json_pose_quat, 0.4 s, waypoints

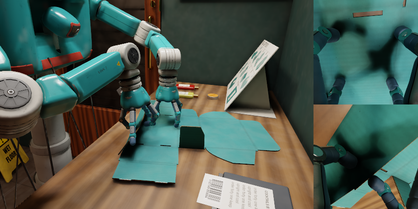R 408 -100 45, 23 1 -97, 97 1 23, 23, tips 0 -23 108, 90 0 114, 0 14 103, -92 0 112. L 455 55 15, 0 0 -100, 69 73 0, 96, tips 0 55 123, 51 0 123, 0 -55 123, -55 0 123. Base. Camera 563 -654 340, -19 92 -35, 98 20 1
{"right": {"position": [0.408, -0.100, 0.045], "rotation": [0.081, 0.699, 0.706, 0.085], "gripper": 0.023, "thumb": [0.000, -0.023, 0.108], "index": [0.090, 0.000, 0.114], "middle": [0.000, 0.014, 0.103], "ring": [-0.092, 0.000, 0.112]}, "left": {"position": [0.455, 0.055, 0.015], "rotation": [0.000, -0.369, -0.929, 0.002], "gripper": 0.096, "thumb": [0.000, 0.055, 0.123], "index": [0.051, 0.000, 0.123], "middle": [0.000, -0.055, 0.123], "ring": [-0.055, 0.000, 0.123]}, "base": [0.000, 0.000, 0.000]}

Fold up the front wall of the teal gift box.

{"right": {"position": [0.417, -0.102, 0.035], "rotation": [0.080, 0.700, 0.705, 0.083], "gripper": 0.041, "thumb": [0.000, -0.027, 0.113], "index": [0.097, 0.000, 0.109], "middle": [0.000, 0.027, 0.111], "ring": [-0.096, 0.000, 0.109]}, "left": {"position": [0.453, 0.059, 0.003], "rotation": [-0.002, -0.377, -0.926, 0.004], "index": [0.066, 0.000, 0.123], "middle": [0.000, -0.055, 0.124], "ring": [-0.052, 0.000, 0.123]}}
